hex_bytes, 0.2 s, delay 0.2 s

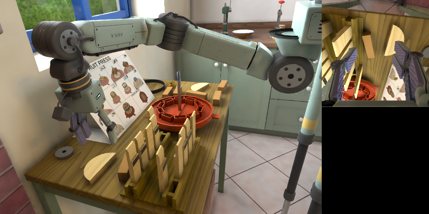R -179 313 472, 7 99 14, -96 3 27, 70. Base. Camera 1259, -3 46 89, 100 7 0

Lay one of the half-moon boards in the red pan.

82492E95F8087D19BB6BA800800800
